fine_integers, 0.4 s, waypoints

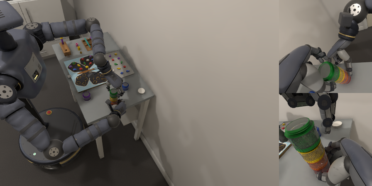R 551 -27 22, -43 62 -65, 82 57 -1, 40, tips 15 17 124, 24 73 125, 6 71 125, -10 43 56, -22 42 51. L 544 -20 134, 0 0 -100, -86 52 0, 61, tips 15 -9 125, 23 -84 126, 6 -84 126, -10 -40 65, -21 -39 58. Base. Camera 598 -685 1021, 9 60 -79, 99 0 11
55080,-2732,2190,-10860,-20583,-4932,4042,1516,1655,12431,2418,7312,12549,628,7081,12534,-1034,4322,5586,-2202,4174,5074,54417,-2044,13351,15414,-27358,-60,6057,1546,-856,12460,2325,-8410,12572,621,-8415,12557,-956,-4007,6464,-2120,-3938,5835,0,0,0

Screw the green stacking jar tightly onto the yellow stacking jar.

54793,-3100,1983,-15036,-18354,-6876,2530,1833,5864,10926,2092,4944,11767,563,5051,11721,-1071,4272,5554,-2159,4173,5066,54467,-2112,13295,25705,-17974,-96,6089,1539,-840,12463,2322,-8415,12569,620,-8434,12560,-962,-3991,6596,-2083,-3864,5951,-2,-1,-3
